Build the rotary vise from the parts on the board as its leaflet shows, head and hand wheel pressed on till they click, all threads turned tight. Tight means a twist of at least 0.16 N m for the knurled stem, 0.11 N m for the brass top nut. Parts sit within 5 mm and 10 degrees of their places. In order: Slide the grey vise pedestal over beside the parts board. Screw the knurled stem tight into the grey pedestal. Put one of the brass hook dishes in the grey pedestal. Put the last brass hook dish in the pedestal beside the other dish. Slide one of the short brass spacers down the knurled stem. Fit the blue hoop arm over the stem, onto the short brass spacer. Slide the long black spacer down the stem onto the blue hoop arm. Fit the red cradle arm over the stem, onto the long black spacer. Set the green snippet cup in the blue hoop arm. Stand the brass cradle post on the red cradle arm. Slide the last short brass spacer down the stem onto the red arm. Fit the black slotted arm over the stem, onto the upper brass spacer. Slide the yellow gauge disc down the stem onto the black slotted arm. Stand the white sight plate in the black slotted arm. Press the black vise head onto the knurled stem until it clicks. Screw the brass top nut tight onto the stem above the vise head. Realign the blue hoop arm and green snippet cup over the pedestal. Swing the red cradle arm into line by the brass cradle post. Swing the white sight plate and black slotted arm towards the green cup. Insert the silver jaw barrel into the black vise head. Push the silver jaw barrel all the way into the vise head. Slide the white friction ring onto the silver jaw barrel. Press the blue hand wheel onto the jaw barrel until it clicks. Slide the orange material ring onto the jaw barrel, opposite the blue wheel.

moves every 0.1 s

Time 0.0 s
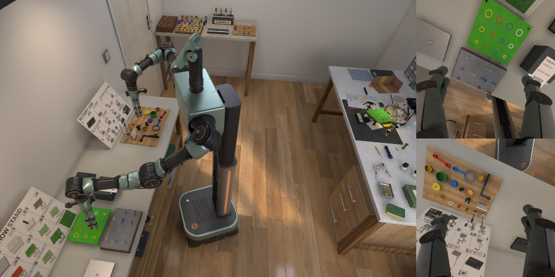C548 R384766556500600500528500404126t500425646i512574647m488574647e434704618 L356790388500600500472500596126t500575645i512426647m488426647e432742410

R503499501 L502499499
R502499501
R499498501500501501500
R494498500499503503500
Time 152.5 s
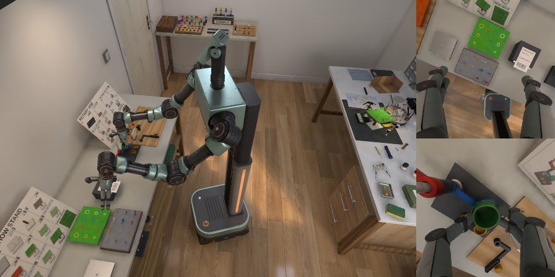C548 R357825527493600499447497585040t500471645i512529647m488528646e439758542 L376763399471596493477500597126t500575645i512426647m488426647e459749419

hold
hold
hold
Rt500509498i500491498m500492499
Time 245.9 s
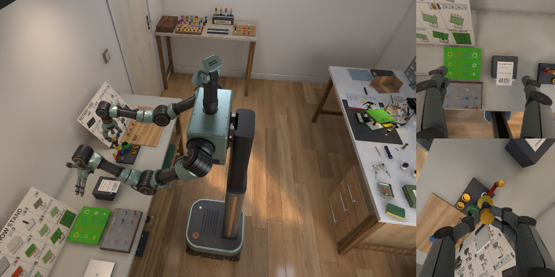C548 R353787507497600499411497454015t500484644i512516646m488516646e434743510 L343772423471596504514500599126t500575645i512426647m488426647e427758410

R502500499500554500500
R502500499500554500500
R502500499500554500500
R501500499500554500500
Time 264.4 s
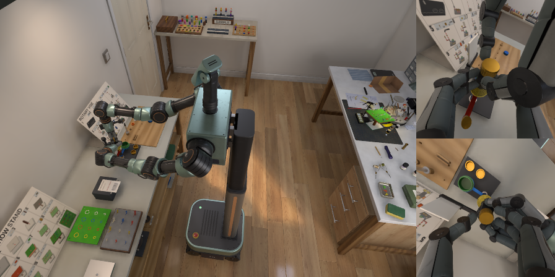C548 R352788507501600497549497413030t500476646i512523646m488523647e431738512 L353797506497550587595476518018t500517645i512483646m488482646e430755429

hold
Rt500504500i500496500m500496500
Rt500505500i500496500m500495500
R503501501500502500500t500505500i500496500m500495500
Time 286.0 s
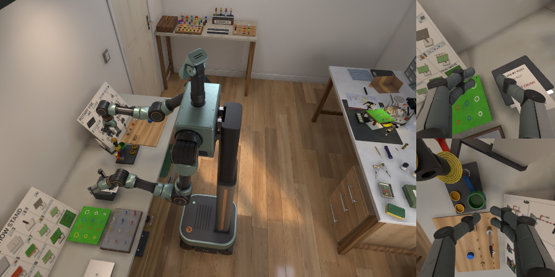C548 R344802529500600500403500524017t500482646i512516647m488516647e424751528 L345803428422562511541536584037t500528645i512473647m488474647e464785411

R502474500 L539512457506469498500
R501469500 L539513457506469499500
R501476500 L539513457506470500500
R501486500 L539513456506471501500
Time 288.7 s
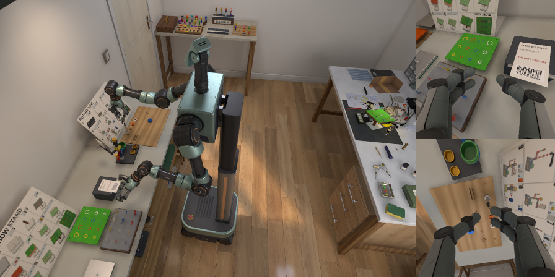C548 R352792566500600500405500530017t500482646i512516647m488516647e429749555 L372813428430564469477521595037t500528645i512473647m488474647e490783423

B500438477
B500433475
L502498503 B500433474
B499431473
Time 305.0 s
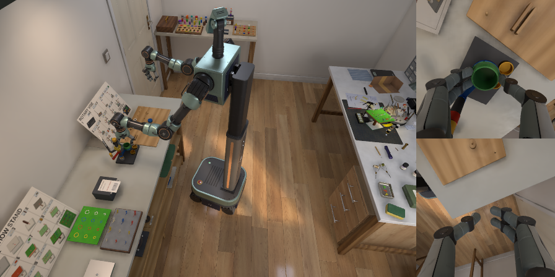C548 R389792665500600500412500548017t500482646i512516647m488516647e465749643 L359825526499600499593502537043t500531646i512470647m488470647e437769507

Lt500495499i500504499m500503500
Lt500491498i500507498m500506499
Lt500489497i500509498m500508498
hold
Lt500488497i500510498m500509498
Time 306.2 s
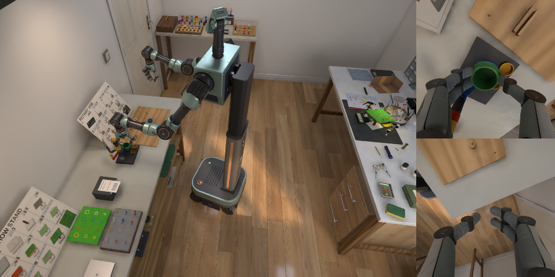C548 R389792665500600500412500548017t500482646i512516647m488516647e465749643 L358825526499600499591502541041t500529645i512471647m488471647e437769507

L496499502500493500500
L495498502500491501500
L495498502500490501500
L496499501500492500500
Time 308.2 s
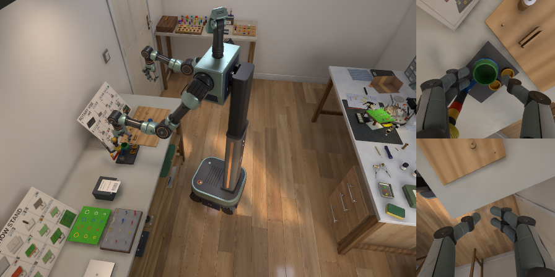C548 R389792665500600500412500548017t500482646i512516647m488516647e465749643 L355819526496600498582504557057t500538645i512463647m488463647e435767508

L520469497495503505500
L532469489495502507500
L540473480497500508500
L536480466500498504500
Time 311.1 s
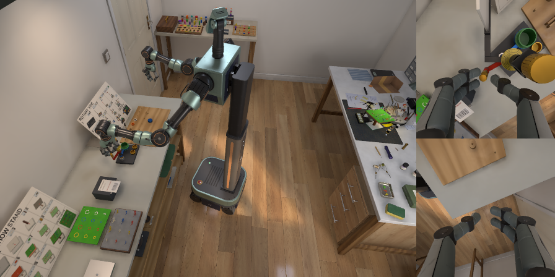C548 R389792665500600500412500548017t500482646i512516647m488516647e465749643 L347802492487599509579506561019t500518644i512483646m488482646e434753478

L502512496
L502515497500499499500t500501501i500499500
L502515499
L502513502500500500500
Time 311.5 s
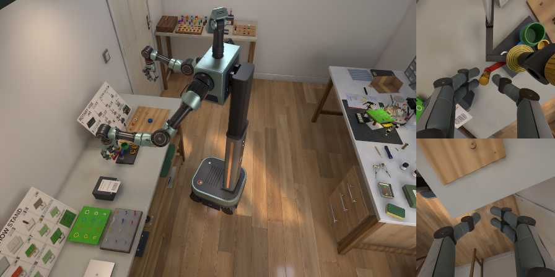C548 R389792665500600500412500548017t500482646i512516647m488516647e465749643 L348808491488599509579504561022t500520645i512481647m488481647e435754480

L502509502
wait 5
L502498501
hold
hold
Lt500496500i500505500m500504500
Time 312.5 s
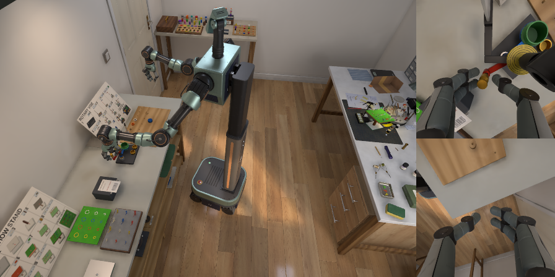C548 R389792665500600500412500548017t500482646i512516647m488516647e465749643 L348810491488599509579505561022t500520646i512481647m488481647e435755480

Lt500495500m500505500
Lt500495500i500505500m500505500
Lt500495500i500506500m500505500
Lt500495500i500506500m500505500
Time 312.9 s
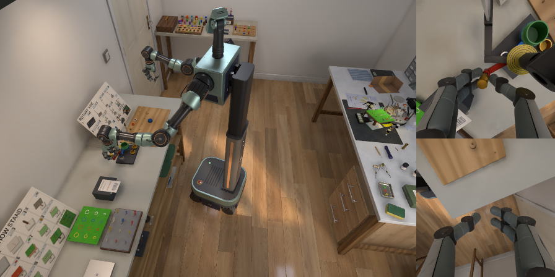C548 R389792665500600500412500548017t500482646i512516647m488516647e465749643 L348810491488599509579505561010t500514646i512487647m488487647e435755480

Lt500497500i500506500m500505500
Lt500500499i500500499m500506500
Li500500499m500506500
Lt500494498i500505498m500502499
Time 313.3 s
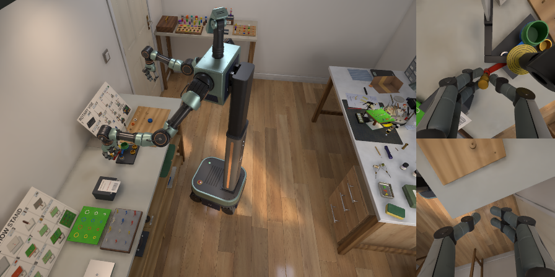C548 R389792665500600500412500548017t500482646i512516647m488516647e465749643 L348810491488599509579505561008t500515646i512488647m488491648e435755480

Lt500490497i500508498m500503498
Lt500489496i500509497m500503497
Lm500504497
Lt500492497m500504498
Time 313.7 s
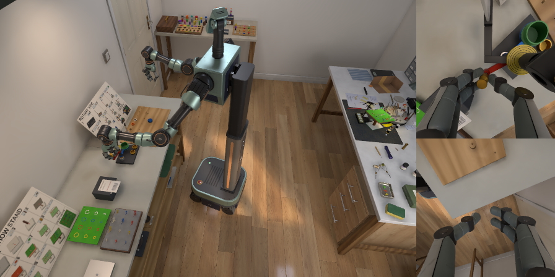C548 R389792665500600500412500548017t500482646i512516647m488516647e465749643 L348810491488599509579505561005t500512645i512489647m488491646e435755480

hold
hold
hold
L502498500
L503498500500498500500
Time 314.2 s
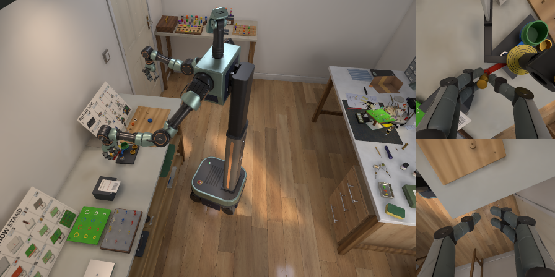C548 R389792665500600500412500548017t500482646i512516647m488516647e465749643 L348810491488599509579505561005t500513645i512489647m488491646e435755480

L504498500500495500500
L506498499500493500500
L507499499500491500500
L507498499500490500500
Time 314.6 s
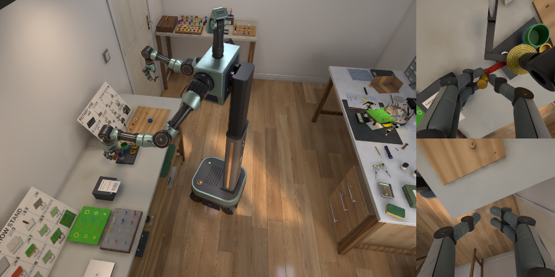C548 R389792665500600500412500548017t500482646i512516647m488516647e465749643 L350810491487599507571504570005t500513645i512489647m488491646e437756479

L507498500500489500500
L506498500500491500500
L505499500500494500500
hold
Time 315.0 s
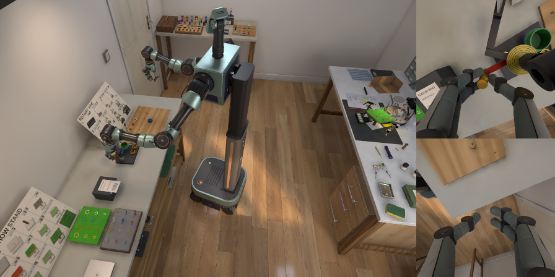C548 R389792665500600500412500548017t500482646i512516647m488516647e465749643 L351810490486599506563504578005t500513645i512489647m488492646e439756477

hold
L502498500
hold
Lt500494498i500507498m500502499
L502499500t500498499i500502499m500501499
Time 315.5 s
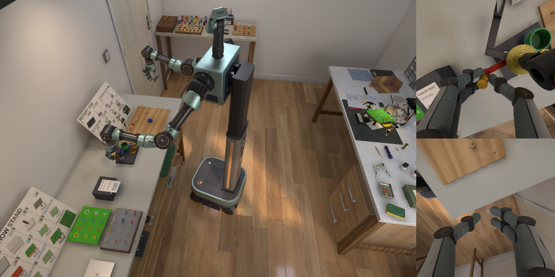C548 R389792665500600500412500548017t500482646i512516647m488516647e465749643 L351810490486599506563504578006t500513646i512489647m488491646e439756477

Lt500501500i500499500m500499500
L502499500499500501500t500502500i500498500m500498500
Lt500503500i500497500m500496500
L502498500500500500500t500504500i500496500m500495500
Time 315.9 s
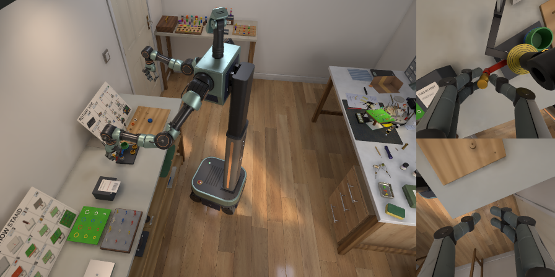C548 R389792665500600500412500548017t500482646i512516647m488516647e465749643 L352810490486599505563505578011t500516646i512486647m488489646e439756476

L502497500t500512499i500487499m500486500
L502490501t500510499i500489499
L502480501t500507500m500490501
L501467501500501501500i500497500
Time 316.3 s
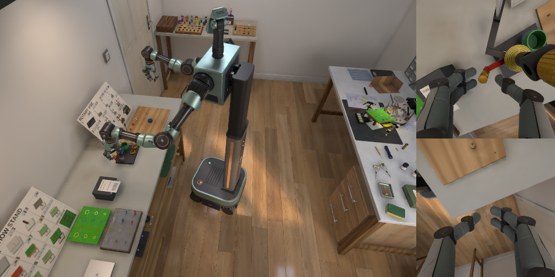C548 R389792665500600500412500548017t500482646i512516647m488516647e465749643 L352805490486599505563505578033t500526645i512475647m488476646e439755475

L500458502501502501500
L494452508503503501500m500499500
L486450515504505502500
L474465527505507503500
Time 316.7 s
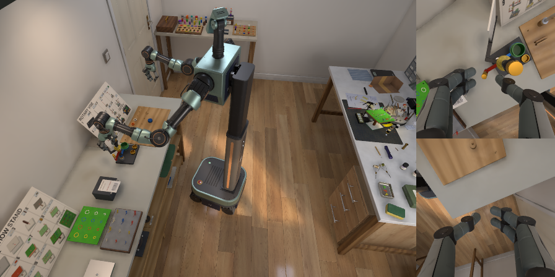C548 R390791665500600501412500548017t500482646i512516647m488516647e465749643 L347785495483598511567503574034t500526646i512475647m488475647e434749474

L463484537505508503500
L461500539505508502500
L467509534504506502500
L477510525503504502500
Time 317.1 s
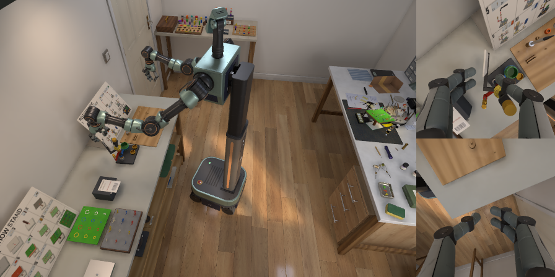C548 R389792666500600500412500548017t500482646i512516647m488516647e465749643 L331786511483596520575499567034t500526646i512475647m488475647e421747494

L487507515501503502500
L495503507
hold
hold
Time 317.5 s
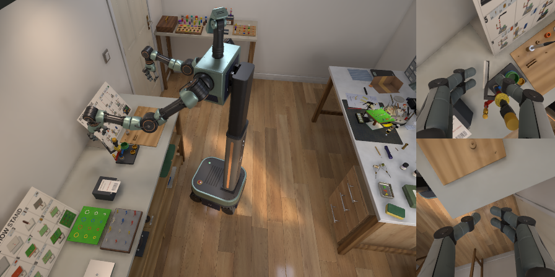C548 R389791665500600500412500548017t500482646i512516647m488516647e465749642 L328787513482596521576500565034t500526646i512475647m488475647e418745499

hold
hold
hold
L500507500503500498500
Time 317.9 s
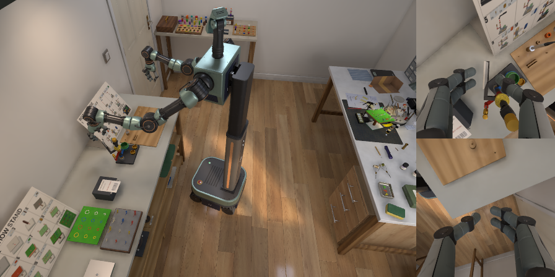C548 R389792665500600500412500548017t500482646i512516647m488516647e465749643 L328788513482596521576500565034t500526646i512475647m488475647e418745499

L499514499505500496500
L500518500504500497500
L501520500502500498500
L503520501
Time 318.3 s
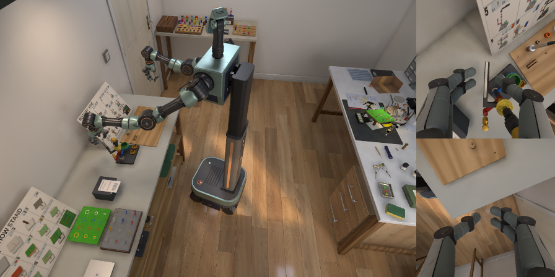C548 R389792665500600500412500548017t500482646i512516647m488516647e465749643 L327797513487596526576492565034t500526646i512475647m488475647e415742502

L504519501
L505518501500500500500
L505515501
L503507501
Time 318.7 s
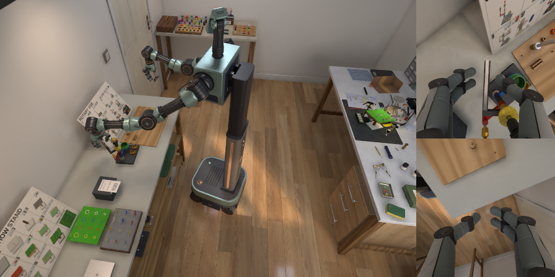C548 R389792665500600500412500548017t500482646i512516647m488516647e465749643 L328805513488596527576492565034t500526646i512475647m488475647e415743503

hold
L502498501
hold
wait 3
L503498500
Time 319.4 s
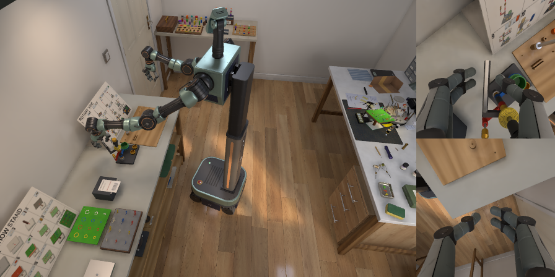C548 R389792665500600500412500548017t500482646i512516647m488516647e465749643 L328805513487596526576492565034t500526646i512475647m488475647e416743503

hold
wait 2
Lt500495500i500505500m500505500
hold
Lt500495500i500505500m500505500
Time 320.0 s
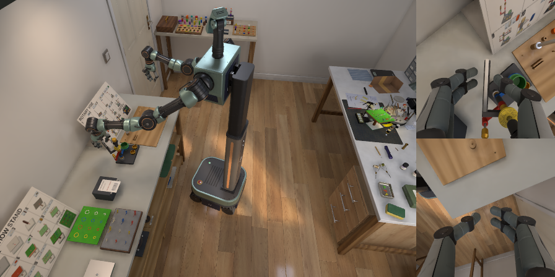C548 R389792665500600500412500548017t500482646i512516647m488516647e465749643 L328805513487596526576492565026t500522646i512479647m488479647e416744503

Lt500495500i500505500m500505500
Lt500495500i500505500m500505500
Lt500495500i500505500m500505500
Lt500495500i500505500m500505500
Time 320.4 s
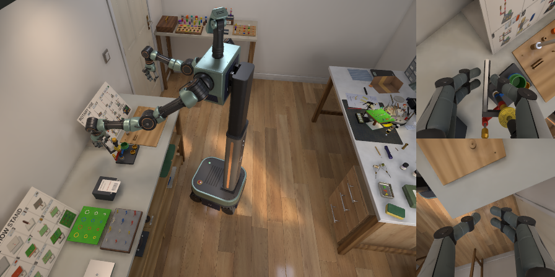C548 R389792665500600500412500548017t500482646i512516647m488516647e465749643 L328805513487596526576492565015t500516646i512484647m488484647e416743503

Lt500495500i500505500m500505500
Lt500495500i500505500m500505500
Lt500495500i500506500m500505500
Lt500495500i500506500m500505500
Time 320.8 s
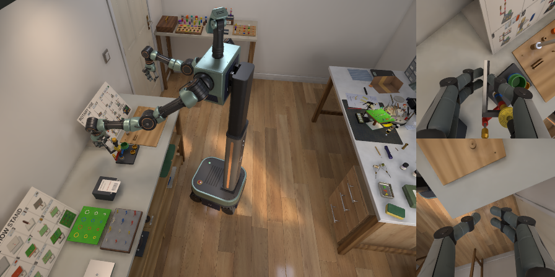C548 R389792665500600500412500548017t500482646i512516647m488516647e465749643 L328805513487596526576492565004t500511646i512490647m488490647e416743503

Lt500495500i500506500m500506500
Lt500500499i500501500m500506500
Lt500495498i500504498m500503499
Lt500491496i500507497m500505497
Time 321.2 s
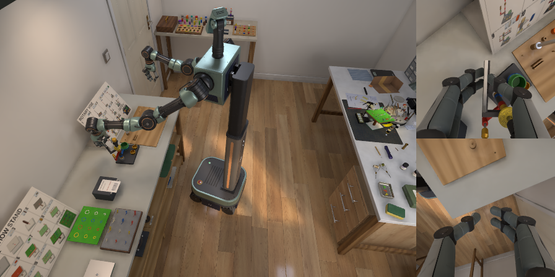C548 R389792665500600500412500548017t500482646i512516647m488516647e465749643 L328805513487596526576492565001t500510646i512492647m488493647e416743503

Lt500487494i500508496m500506496
hold
Li500509496m500508497
hold
Lt500489495
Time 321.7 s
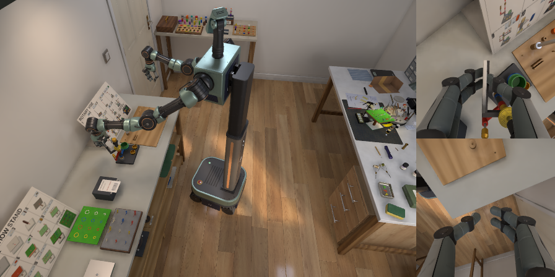C548 R389792665500600500412500548017t500482646i512516647m488516647e465749643 L328805513487596526576492565000t500509645i512492647m488493647e416744503

hold
hold
L503498502500502500500
L503498505500505500500
L505498508500509501500
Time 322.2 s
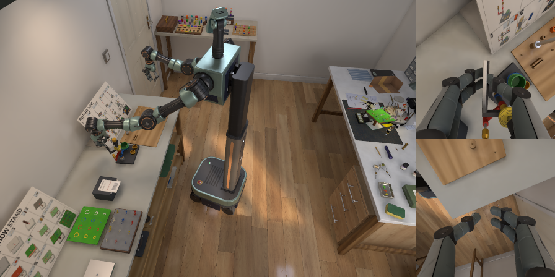C548 R389792665500600500412500548017t500482646i512516647m488516647e465749643 L329805514488596527578492562000t500509645i512492647m488493647e415743503

L506498511500513501500
L508498512500515500500
L508498513500515500500
L509499512500515500500
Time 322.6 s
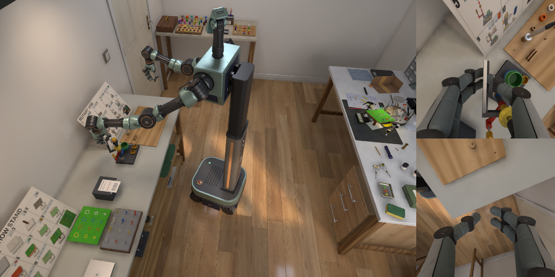C548 R389792665500600500412500548017t500482646i512516647m488516647e465749643 L331805519494596529589493545000t500509645i512492647m488493647e414742506

L510498512500516500500
L510498511500516500500
L511498511500516500500
L512498511500515500500
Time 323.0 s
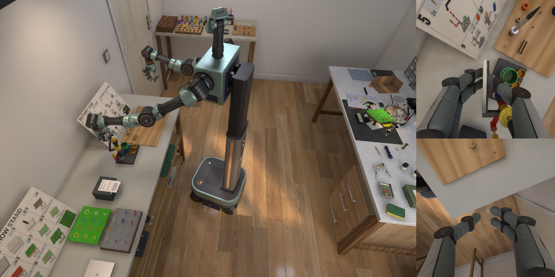C548 R389792665500600500412500548017t500482646i512516647m488516647e465749643 L334805524501596529597493522000t500509645i512492647m488493647e414742508

L512498510500515500500
L513499509500516500500
L513499508500516500500
L512499507499513500500
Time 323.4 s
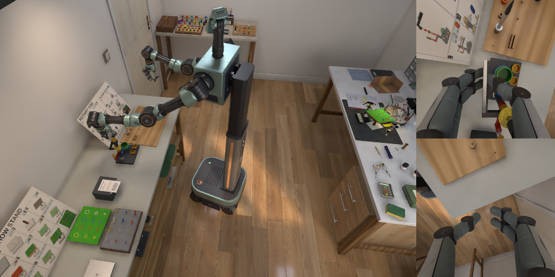C548 R389792665500600500412500548017t500482646i512516647m488516647e465749643 L339805527507596528600493499000t500509645i512492647m488493647e415744510

L510498505500510500500
L508498503500507500500
hold
L503498501
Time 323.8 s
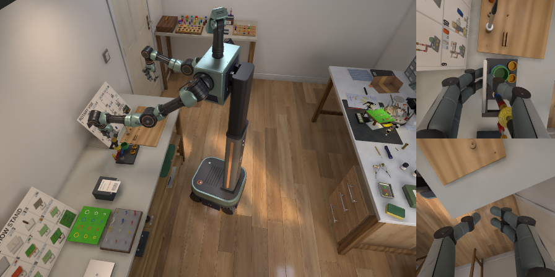C548 R389792665500600500412500548017t500482646i512516647m488516647e465749643 L341805529510596527599493488000t500509645i512492647m488493647e415746510

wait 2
Lt500494498i500505498m500504498
Lt500499500i500501500m500501500
Lt500501500i500498500m500498500
Lt500503500i500497500m500497500
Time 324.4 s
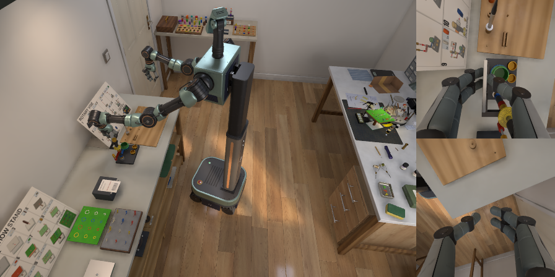C548 R389792665500600500412500548017t500482646i512516647m488516647e465749643 L341805529510596527599493488002t500510646i512491647m488492647e415745510

Lt500504499i500496499m500496499
Lt500508500i500493500m500492500
Lt500511500i500489500m500488500
hold
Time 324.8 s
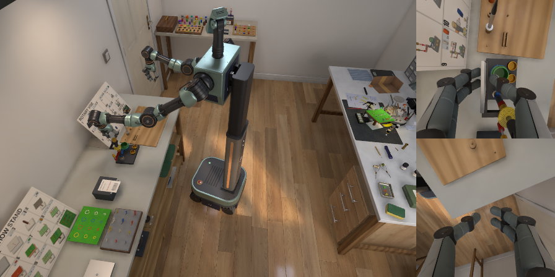C548 R389792665500600500412500548017t500482646i512516647m488516647e465749643 L341805529510596527599493488016t500518646i512484647m488484647e415745510

hold
hold
hold
hold
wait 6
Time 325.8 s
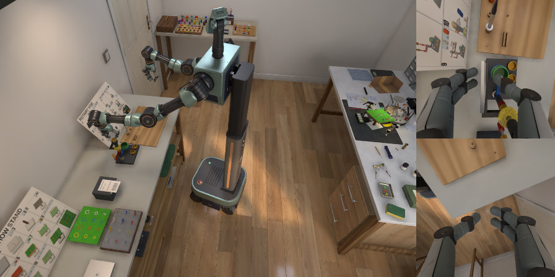C548 R389792665500600500412500548017t500482646i512516647m488516647e465749643 L341805529510596527599493488028t500523646i512478647m488478647e415745510

L502494501
L501486501
L501476500
L500467501
